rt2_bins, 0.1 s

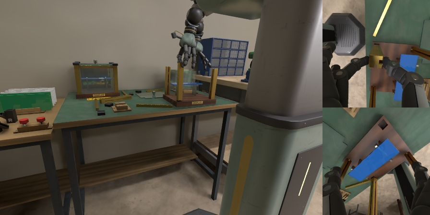R 564 -216 986, -9 9 -99, -69 -72 0, 126, tips 0 -76 145, 23 102 129, 0 74 147, -23 102 129. L 425 -45 1004, -1 24 -97, 100 -6 -2, 18, tips 0 18 145, 23 -78 145, 0 -17 146, -23 -78 145. Base. Camera -304 398 1027, 87 -40 -29, -41 -91 3

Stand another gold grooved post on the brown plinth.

0 128 128 128 128 128 128 1 128 128 128 128 128 128 128 128 128 128 128 128 128 128 127 128 128 128 250 128 128 128 128 128 128 128 128 128 128 128 128 128 128 128
